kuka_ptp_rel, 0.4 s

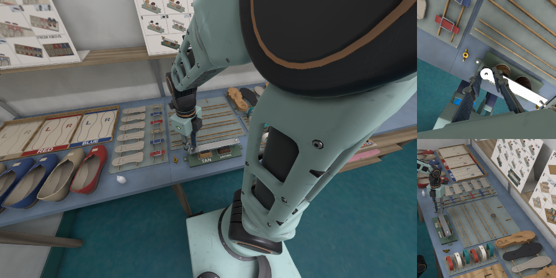R joints -61 2 -45 127 2 52 -30, 354 99 84, 0 0 -100, 71 -71 0, 31. Torso joints 206. Base. Camera -5 116 552, 62 -16 -77, -25 -97 0

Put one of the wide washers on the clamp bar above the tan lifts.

PTP_REL {A1 0.07, A2 0.21, A3 0.00, A4 0.12, A5 0.20, A6 -0.27, A7 -0.20}
GRIP(40.8)
